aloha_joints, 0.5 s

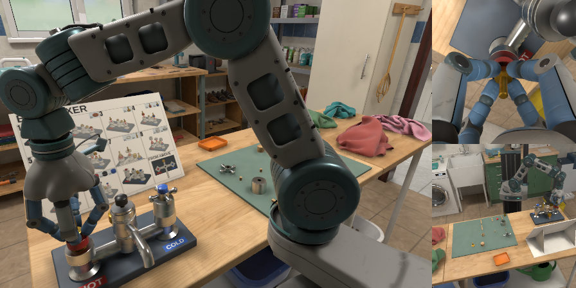R joints -28 -40 23 95 -1 62 -118, 357 455 128, 0 0 -100, -99 -11 0, 17, tips 0 -19 156, 18 0 156, 0 17 157, -18 0 157. Torso joints 570. Base. Camera -80 326 478, 87 -28 -41, -30 -95 2
[-0.481, -0.706, 0.398, 1.649, -0.011, 1.091, -2.059, 0.11, 0.000, -0.019, 0.156, 0.018, 0.000, 0.156, 0.000, 0.017, 0.157, -0.018, 0.000, 0.157, 0.570, 0.000, 0.000, 0.000]

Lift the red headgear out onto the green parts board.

[-0.438, -0.766, 0.414, 1.614, 0.005, 1.112, -2.546, 0.01, 0.000, 0.000, 0.145, -0.014, 0.000, 0.134, 0.000, -0.016, 0.134, 0.014, 0.000, 0.135, 0.570, 0.000, 0.000, 0.000]
